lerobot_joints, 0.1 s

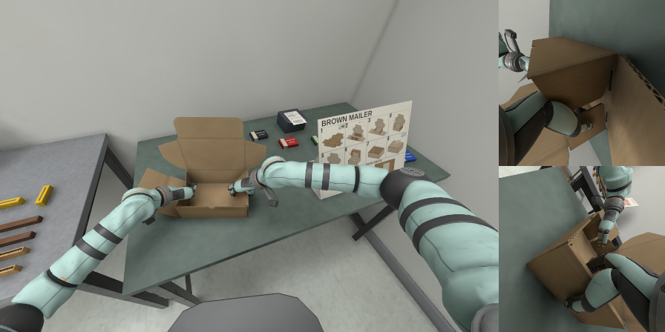R joints 65 41 -75 94 75 -43 -5, 495 -24 37, 26 -2 -97, 16 99 3, 44, tips 12 13 104, 18 70 105, 4 69 105. L joints 22 40 -28 101 62 -41 -70, 541 176 42, 82 4 -58, 0 100 8, 0, tips 13 -32 104, 18 -41 105, 3 -41 104. Torso joints 266. Base. Head -5 42. Camera 128 -7 592, 67 -7 -74, -9 -100 1
{"right_j1.pos": 64.6, "right_j2.pos": 41.0, "right_j3.pos": -75.1, "right_j4.pos": 94.1, "right_j5.pos": 75.1, "right_j6.pos": -42.5, "right_j7.pos": -5.1, "right_grip.pos": 55, "right_thumb_x.pos": 12.3, "right_thumb_y.pos": 13.1, "right_thumb_z.pos": 104.5, "right_index_x.pos": 17.9, "right_index_y.pos": 70.5, "right_index_z.pos": 105.3, "right_middle_x.pos": 3.6, "right_middle_y.pos": 69.2, "right_middle_z.pos": 105.2, "left_j1.pos": 22.4, "left_j2.pos": 39.9, "left_j3.pos": -28.3, "left_j4.pos": 101.0, "left_j5.pos": 61.7, "left_j6.pos": -41.1, "left_j7.pos": -69.7, "left_grip.pos": 0, "left_thumb_x.pos": 12.6, "left_thumb_y.pos": -31.9, "left_thumb_z.pos": 104.1, "left_index_x.pos": 18.0, "left_index_y.pos": -41.4, "left_index_z.pos": 105.3, "left_middle_x.pos": 3.2, "left_middle_y.pos": -40.9, "left_middle_z.pos": 103.9, "t1.pos": 266.1, "forward.pos": 0.0, "left.pos": 0.0, "turn_left.pos": 0.0, "pan.pos": -5.5, "tilt.pos": 41.7}

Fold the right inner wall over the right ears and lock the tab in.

{"right_j1.pos": 64.0, "right_j2.pos": 42.0, "right_j3.pos": -74.7, "right_j4.pos": 93.9, "right_j5.pos": 78.6, "right_j6.pos": -40.1, "right_j7.pos": -9.5, "right_grip.pos": 32, "right_thumb_x.pos": 13.3, "right_thumb_y.pos": 18.1, "right_thumb_z.pos": 104.5, "right_index_x.pos": 17.9, "right_index_y.pos": 64.5, "right_index_z.pos": 105.3, "right_middle_x.pos": 3.6, "right_middle_y.pos": 64.1, "right_middle_z.pos": 105.2, "left_j1.pos": 22.3, "left_j2.pos": 39.8, "left_j3.pos": -28.2, "left_j4.pos": 101.0, "left_j5.pos": 61.3, "left_j6.pos": -40.8, "left_j7.pos": -69.9, "left_grip.pos": 1, "left_thumb_x.pos": 17.7, "left_thumb_y.pos": -66.2, "left_thumb_z.pos": 83.9, "left_index_x.pos": 14.9, "left_index_y.pos": -20.3, "left_index_z.pos": 94.2, "left_middle_x.pos": 4.4, "left_middle_y.pos": -31.8, "left_middle_z.pos": 97.8, "t1.pos": 266.0, "forward.pos": 0.0, "left.pos": 0.0, "turn_left.pos": 0.0, "pan.pos": -5.5, "tilt.pos": 41.7}
